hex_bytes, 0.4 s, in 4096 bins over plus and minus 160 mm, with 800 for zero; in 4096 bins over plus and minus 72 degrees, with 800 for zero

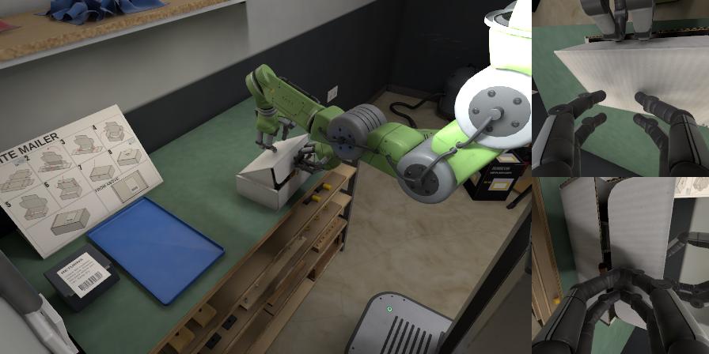R 92 616 850, -68 56 47, -46 -83 32, 0, tips 18 -5 147, 18 5 146, -18 4 146, -18 -6 147. L 8 575 910, 11 94 33, -57 33 -75, 39, tips 18 27 146, 18 -28 147, -18 -28 147, -18 28 146. Base. Camera 727, -2 62 78, 100 4 0

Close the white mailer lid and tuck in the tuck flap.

8087807DC84D8017FBFFF7FF8068018007FB7FA8007F58018008017F386E833871800800800AEA800800800800800800800800800800800800800800800
